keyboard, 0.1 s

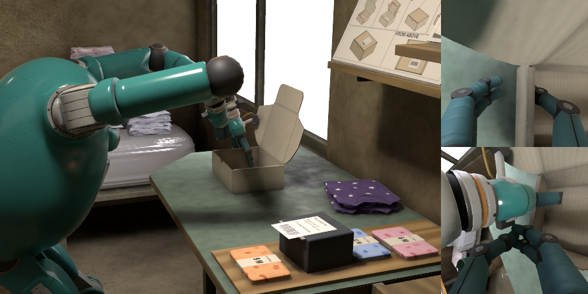R 0 449 1718, 10 75 66, 43 56 -71, 0, tips 0 -1 143, 12 3 146, -12 -3 142. L 85 543 1752, 34 94 0, 26 -10 -96, 38, tips 0 28 145, 12 -27 146, -12 -27 146. Base. Camera 571, 0 27 96, 100 0 0

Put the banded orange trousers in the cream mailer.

R> d7 r5 s19 j1
